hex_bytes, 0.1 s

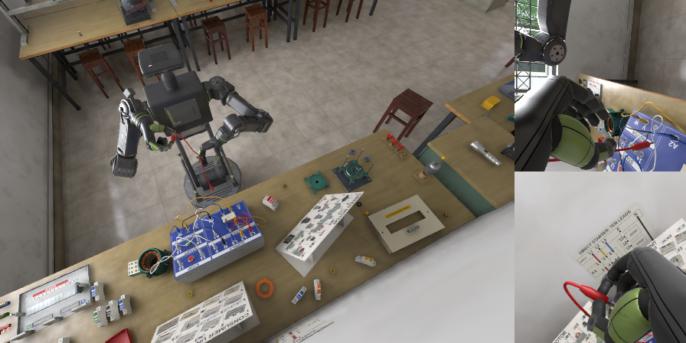R -303 618 490, 96 23 -16, -16 -1 -99, 0, tips 18 36 106, 19 56 108, 6 45 63, -10 43 56, -22 42 51. L -250 875 569, -12 81 -57, 98 1 -19, 25, tips 15 -27 124, 21 -67 126, 4 -66 125, -13 -67 122, -28 -69 109. Base. Camera 2018, -4 86 51, 100 4 0

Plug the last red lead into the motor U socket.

800800800800800800FFF80080080080080080080080080080080080080080080081681187D8037E87FEBE9800800800800800800800800800800800800800800800800800800
